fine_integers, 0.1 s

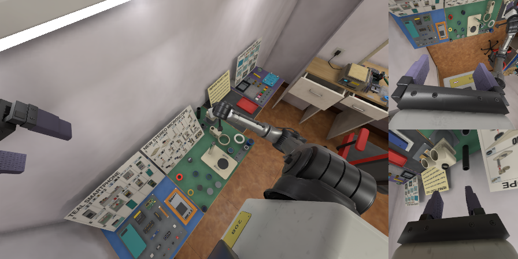R 428 -472 313, 45 -37 -81, 49 86 -13, 49. L 460 83 753, -16 -22 -96, -26 -93 26, 94. Base. Camera 203 -47 971, 31 -34 -89, -74 -68 0
42786,-47215,31271,6002,24870,-3625,4852,45966,8316,75289,28561,-4155,-1915,9400,0,0,0

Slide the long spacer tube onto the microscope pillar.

44248,-47679,30527,966,25290,-5201,4852,45978,8327,75302,28563,-4156,-1915,9400,5,-3,0
